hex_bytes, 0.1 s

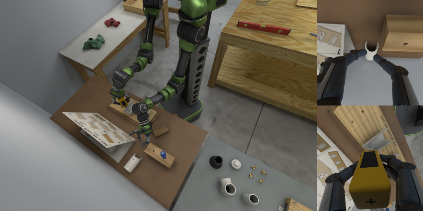R -352 879 564, 1 100 -1, 89 -1 45, 35, tips 0 -26 144, 12 27 146, -12 27 146. L -219 942 290, -35 82 -45, 79 0 -61, 52, tips 0 16 146, 12 -16 147, -12 -89 139. Base. Camera 1907, -10 86 51, 99 11 0

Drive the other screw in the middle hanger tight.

7FD7FE808800800800D6E80080080080080080080080080080080080080080080096D800800800800800800800800800800800800
